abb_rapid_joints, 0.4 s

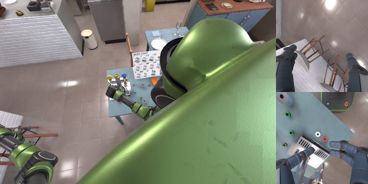R joints -8 -4 96 -39 -93 -89, 442 -235 946, 0 2 -100, -10 99 2, 35, tips 0 -26 130, 12 25 130, -12 25 131. L joints 18 36 57 -13 -103 -16, 688 442 1045, 45 16 -88, -89 4 -45, 126, tips 0 75 145, 12 -74 147, -12 -74 147. Torso joints 831. Base. Head -48 63. Camera 76 -46 1816, 30 -34 -89, -74 -67 0
T_ROB_R: MoveAbsJ [-8.2,-3.9,96.0,-38.7,-93.0,-89.1], vmax, fine, tool0;
T_ROB_R: g_MoveTo 34.7;
T_ROB_R: Set_thumb [0.0,-26.5,129.6];
T_ROB_R: Set_index [11.5,25.3,130.4];
T_ROB_R: Set_middle [-11.5,25.5,130.7];
T_ROB_L: MoveAbsJ [17.7,36.3,56.8,-12.6,-102.9,-16.1], vmax, fine, tool0;
T_ROB_L: g_MoveTo 126.1;
T_ROB_L: Set_thumb [0.0,75.2,145.4];
T_ROB_L: Set_index [11.5,-74.1,146.5];
T_ROB_L: Set_middle [-11.5,-74.1,146.5];
Set_torso [830.8];
Set_base [0.0,0.0,0.0];
Set_head [-47.8,63.0];

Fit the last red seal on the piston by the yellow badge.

T_ROB_R: MoveAbsJ [-9.7,5.5,68.6,-39.1,-81.1,-74.8], vmax, fine, tool0;
T_ROB_R: g_MoveTo 34.9;
T_ROB_R: Set_thumb [0.0,-25.9,129.6];
T_ROB_R: Set_index [11.5,24.9,130.3];
T_ROB_R: Set_middle [-11.5,25.1,130.6];
Set_base [-0.1,0.1,0.0];
